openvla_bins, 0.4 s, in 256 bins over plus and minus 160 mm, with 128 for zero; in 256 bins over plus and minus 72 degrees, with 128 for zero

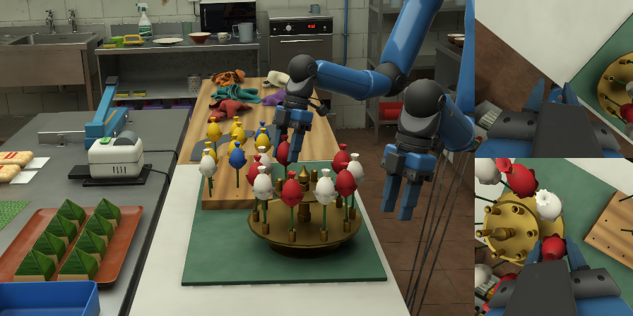R 123 -6 1597, -19 98 9, -63 -19 76, 46. L 313 102 1224, -18 96 22, -48 -28 83, 38. Base. Camera 738, -4 -94 -34

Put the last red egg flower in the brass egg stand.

128 137 131 128 128 128 112 128 128 128 128 128 128 102 128 128 128
